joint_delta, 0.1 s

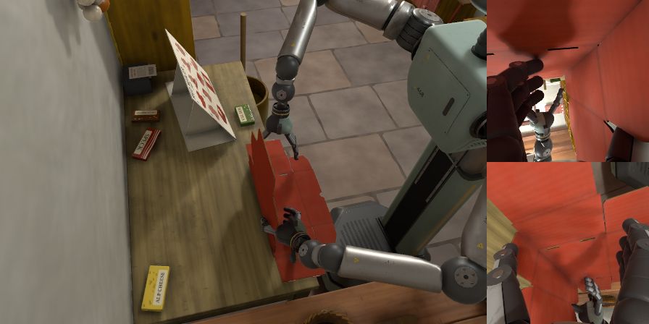R joints 103 44 -125 109 -44 3 -10, 521 -166 906, 12 30 -95, -95 31 -2, 126, tips 0 -76 145, 23 74 147, 0 74 146, -23 74 146. L joints 59 47 -82 84 -33 23 -57, 592 88 882, 16 -82 -54, 98 7 19, 63, tips 0 41 145, 23 -38 146, 0 -40 146, -23 -40 146. Torso joints 772. Base. Camera 838 643 1961, -14 -59 -79, -97 23 1

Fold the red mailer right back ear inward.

R491537491452538566352500t500500500i500500501m500500500r500500500 L490494493490507496488497t500496500i500495501m500500500r500500500 T499 B500500500
